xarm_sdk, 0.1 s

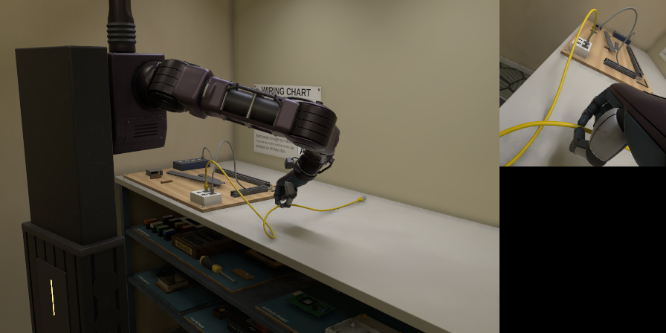R 395 -204 907, -24 9 -97, 38 93 0, 0, tips 15 29 91, 16 44 93, 5 37 53, -8 34 48, -18 34 44. Base. Camera -640 -1015 1287, 73 65 -20, 67 -75 0
arm.set_servo_cartesian([395.4, -204.3, 907.4, -179.7, -14.6, 157.8])
arm.set_gripper_position(0)
arm.move_thumb(14.9, 29.4, 91.3)
arm.move_index(16.0, 44.0, 92.5)
arm.move_middle(5.3, 37.5, 53.3)
arm.move_ring(-8.2, 34.5, 48.2)
arm.move_little(-18.1, 34.1, 43.8)
base.move(0.0, 0.0, 0.0)

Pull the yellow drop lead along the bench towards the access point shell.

arm.set_servo_cartesian([403.4, -234.6, 942.6, -180.0, -13.9, 158.2])
arm.move_thumb(15.0, 36.0, 88.2)
arm.move_index(17.0, 37.4, 88.4)
arm.move_middle(5.3, 37.6, 53.1)
arm.move_ring(-8.2, 34.7, 47.9)
arm.move_little(-18.0, 34.5, 43.4)
